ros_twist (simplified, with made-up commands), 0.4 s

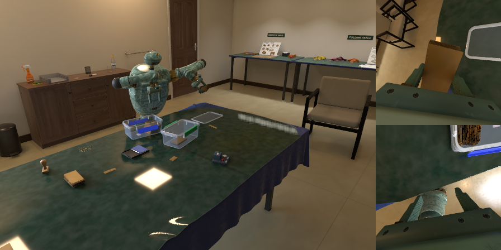R 521 -170 182, 0 0 -100, 7 -100 0, 80. L 524 342 199, 35 60 -72, 18 -80 -57, 64. Base. Camera 2386 -1104 800, -77 52 -38, 56 83 -1

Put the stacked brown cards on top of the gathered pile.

right_twist: {linear: {x: 0.000, y: 0.000, z: 0.000}, angular: {x: 0.00, y: 0.00, z: 0.00}}
right_gripper: {position: 0.080}
left_twist: {linear: {x: 0.000, y: 0.000, z: 0.000}, angular: {x: 0.00, y: 0.00, z: 0.00}}
left_gripper: {position: 0.057}
cmd_vel: {linear: {x: 0.020, y: -0.074}, angular: {z: 0.077}}
